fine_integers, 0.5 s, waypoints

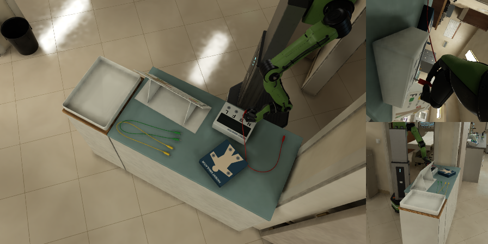R -188 -437 936, -95 16 -27, -18 -98 7, 1, tips 19 35 107, 19 57 108, 6 45 64, -10 43 57. Base. Camera -385 -1249 2526, -7 39 -92, 97 25 3
-18819,-43704,93595,-24437,2941,18637,141,1874,3456,10666,1907,5708,10796,631,4485,6424,-1009,4283,5741,0,0,0

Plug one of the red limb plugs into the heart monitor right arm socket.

-18812,-43618,92778,-24371,3074,18577,0,1932,3791,10529,1952,5381,10643,633,4483,6433,-1008,4280,5749,-2,0,-3
